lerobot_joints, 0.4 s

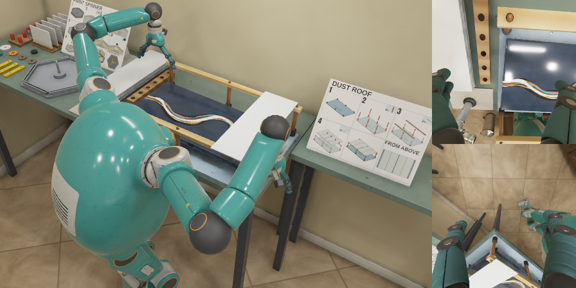R joints 108 134 -66 127 -57 107 45, 216 -442 1135, 0 0 -100, -93 37 0, 126, tips 0 -75 146, 12 74 147, -12 74 147. L joints 84 98 -58 92 -76 98 -53, 438 474 1058, -1 -1 -100, 34 -94 0, 126, tips 0 92 134, 12 -91 135, -12 -91 135. Torso joints 459. Base. Camera -407 -956 2000, 49 58 -65, 78 -62 3
{"right_j1.pos": 107.6, "right_j2.pos": 134.2, "right_j3.pos": -65.7, "right_j4.pos": 127.1, "right_j5.pos": -56.9, "right_j6.pos": 107.3, "right_j7.pos": 44.9, "right_grip.pos": 100, "right_thumb_x.pos": 0.0, "right_thumb_y.pos": -74.8, "right_thumb_z.pos": 145.7, "right_index_x.pos": 11.5, "right_index_y.pos": 74.1, "right_index_z.pos": 146.7, "right_middle_x.pos": -11.5, "right_middle_y.pos": 73.8, "right_middle_z.pos": 146.6, "left_j1.pos": 83.8, "left_j2.pos": 97.7, "left_j3.pos": -57.8, "left_j4.pos": 92.0, "left_j5.pos": -76.1, "left_j6.pos": 98.2, "left_j7.pos": -52.9, "left_grip.pos": 100, "left_thumb_x.pos": 0.0, "left_thumb_y.pos": 92.3, "left_thumb_z.pos": 133.8, "left_index_x.pos": 11.5, "left_index_y.pos": -91.0, "left_index_z.pos": 135.4, "left_middle_x.pos": -11.5, "left_middle_y.pos": -91.4, "left_middle_z.pos": 135.4, "t1.pos": 459.0, "forward.pos": 0.0, "left.pos": 0.0, "turn_left.pos": 0.0}

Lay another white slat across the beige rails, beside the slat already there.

{"right_j1.pos": 107.6, "right_j2.pos": 134.2, "right_j3.pos": -65.6, "right_j4.pos": 127.1, "right_j5.pos": -56.9, "right_j6.pos": 107.3, "right_j7.pos": 44.9, "right_grip.pos": 100, "right_thumb_x.pos": 0.0, "right_thumb_y.pos": -74.8, "right_thumb_z.pos": 145.8, "right_index_x.pos": 11.5, "right_index_y.pos": 74.2, "right_index_z.pos": 146.4, "right_middle_x.pos": -11.5, "right_middle_y.pos": 73.1, "right_middle_z.pos": 146.5, "left_j1.pos": 78.2, "left_j2.pos": 101.5, "left_j3.pos": -58.8, "left_j4.pos": 78.5, "left_j5.pos": -76.7, "left_j6.pos": 96.1, "left_j7.pos": -71.2, "left_grip.pos": 100, "left_thumb_x.pos": 0.0, "left_thumb_y.pos": 92.0, "left_thumb_z.pos": 134.6, "left_index_x.pos": 11.5, "left_index_y.pos": -91.0, "left_index_z.pos": 135.4, "left_middle_x.pos": -11.5, "left_middle_y.pos": -91.5, "left_middle_z.pos": 135.3, "t1.pos": 458.9, "forward.pos": 0.1, "left.pos": -0.1, "turn_left.pos": 0.0}
